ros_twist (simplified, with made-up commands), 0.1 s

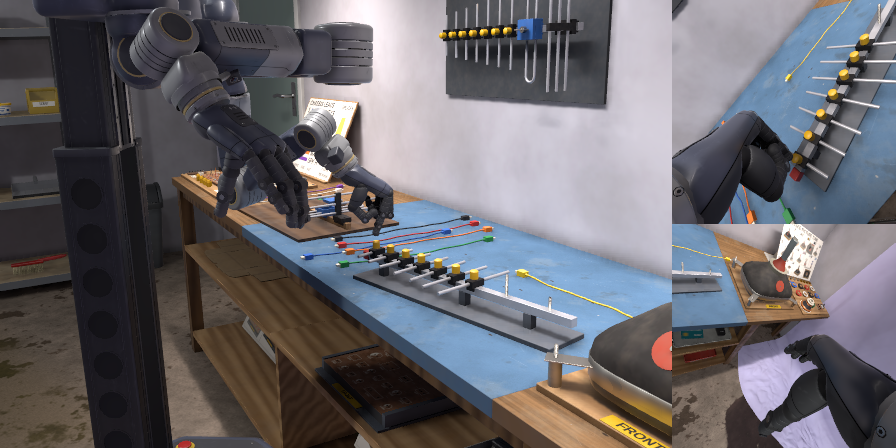R 291 -460 264, 0 0 -100, 94 -34 0, 96, tips 15 -12 123, 21 106 124, 4 106 125, -13 107 122, -28 104 102. L 416 60 101, 0 0 -100, -98 -20 0, 0, tips 21 -44 80, 17 -48 125, 6 -44 75, -10 -40 66, -22 -39 60. Base. Camera 464 -1270 452, -9 97 -24, 100 9 -4

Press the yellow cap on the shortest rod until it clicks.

right_twist: {linear: {x: 0.000, y: 0.000, z: 0.000}, angular: {x: 0.00, y: 0.00, z: 0.00}}
right_gripper: {position: 0.096}
right_thumb: {thumb_x: 0.000, thumb_y: 0.000, thumb_z: 0.000}
right_index: {index_x: 0.000, index_y: 0.000, index_z: 0.000}
right_middle: {middle_x: 0.000, middle_y: 0.000, middle_z: 0.000}
right_ring: {ring_x: 0.000, ring_y: 0.000, ring_z: 0.000}
right_little: {little_x: 0.000, little_y: 0.000, little_z: 0.000}
left_twist: {linear: {x: 0.000, y: -0.003, z: -0.033}, angular: {x: 0.00, y: 0.00, z: 0.00}}
left_gripper: {position: 0.000}
left_thumb: {thumb_x: 0.000, thumb_y: 0.000, thumb_z: 0.000}
left_index: {index_x: 0.000, index_y: 0.000, index_z: 0.000}
left_middle: {middle_x: 0.000, middle_y: 0.000, middle_z: 0.000}
left_ring: {ring_x: 0.000, ring_y: 0.000, ring_z: 0.000}
left_little: {little_x: 0.000, little_y: 0.000, little_z: 0.000}
cmd_vel: {linear: {x: 0.000, y: 0.000}, angular: {z: 0.00}}
